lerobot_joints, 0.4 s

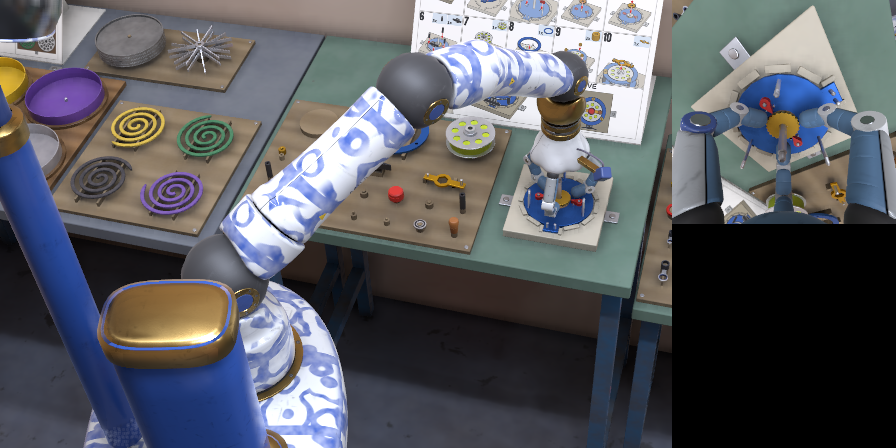R joints 58 56 12 68 -12 56 -144, 427 -462 19, 0 -1 -100, -18 98 -1, 40, tips 0 -29 133, 24 13 133, -24 13 133. Torso joints 512. Base. Camera -878 -301 1317, 69 11 -71, 5 -99 -10
{"j1.pos": 57.8, "j2.pos": 56.3, "j3.pos": 11.8, "j4.pos": 68.5, "j5.pos": -12.4, "j6.pos": 55.7, "j7.pos": -144.3, "grip.pos": 28, "thumb_x.pos": 0.0, "thumb_y.pos": -28.7, "thumb_z.pos": 132.8, "index_x.pos": 23.9, "index_y.pos": 13.1, "index_z.pos": 132.9, "middle_x.pos": -24.0, "middle_y.pos": 13.1, "middle_z.pos": 132.7, "t1.pos": 511.6, "forward.pos": 0.0, "left.pos": 0.0, "turn_left.pos": 0.0}

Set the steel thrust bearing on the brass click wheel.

{"j1.pos": 58.1, "j2.pos": 51.7, "j3.pos": 12.5, "j4.pos": 69.6, "j5.pos": -11.9, "j6.pos": 59.2, "j7.pos": -144.3, "grip.pos": 25, "thumb_x.pos": 0.0, "thumb_y.pos": -26.2, "thumb_z.pos": 132.8, "index_x.pos": 23.5, "index_y.pos": 13.2, "index_z.pos": 132.9, "middle_x.pos": -23.6, "middle_y.pos": 13.3, "middle_z.pos": 132.7, "t1.pos": 511.7, "forward.pos": 0.1, "left.pos": -0.1, "turn_left.pos": 0.0}
